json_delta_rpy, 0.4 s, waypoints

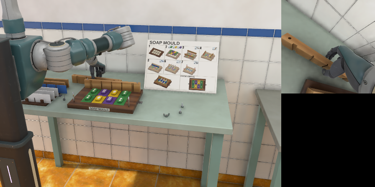R 616 -95 43, -1 0 -100, 99 -12 -1, 44, tips 15 17 125, 23 76 126, 6 76 125, -10 41 66, -21 39 60. Base. Camera -892 -689 669, 89 19 -42, 20 -98 -1

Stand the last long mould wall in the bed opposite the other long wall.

{"arm": {"position": {"x": -0.4, "y": 0.7, "z": -2.9}, "rotation": {"roll": 0.1, "pitch": -0.1, "yaw": 0.0}, "grip": 0.28, "thumb": {"thumb_x": 0.1, "thumb_y": 8.8, "thumb_z": 0.0}, "index": {"index_x": 0.0, "index_y": -10.2, "index_z": 0.0}, "middle": {"middle_x": 0.0, "middle_y": -9.1, "middle_z": 0.0}, "ring": {"ring_x": 0.0, "ring_y": 0.0, "ring_z": 0.1}, "little": {"little_x": 0.2, "little_y": 0.0, "little_z": 0.1}}, "base": {"forward": 0.0, "left": -0.1, "turn_left": 0.0}}
